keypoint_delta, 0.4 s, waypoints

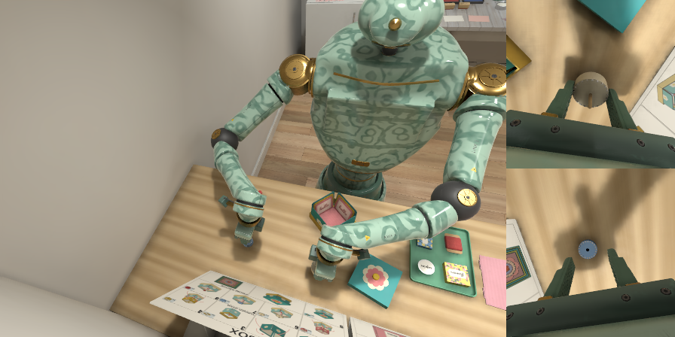R -131 790 358, -19 98 6, 31 0 95, 52. L 83 818 249, -11 99 3, -30 -1 -95, 50. Base. Camera 859, -11 78 61, 99 14 0

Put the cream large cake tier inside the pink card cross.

R500500500 L538409595501500504498500495 B500500500
